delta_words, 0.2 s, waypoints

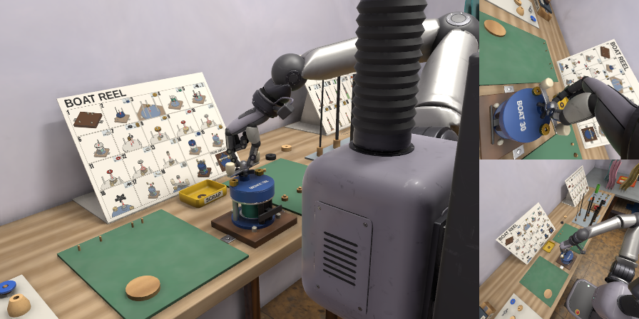R -8 296 781, 1 100 0, -98 0 18, 4, tips 12 27 104, 14 50 105, 6 38 53, -8 36 47. Base. Camera 429, -2 35 94, 100 5 0

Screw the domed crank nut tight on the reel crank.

R up 1 cw 28 close 4t504511497i501490497m500500500r500500500 B500500500
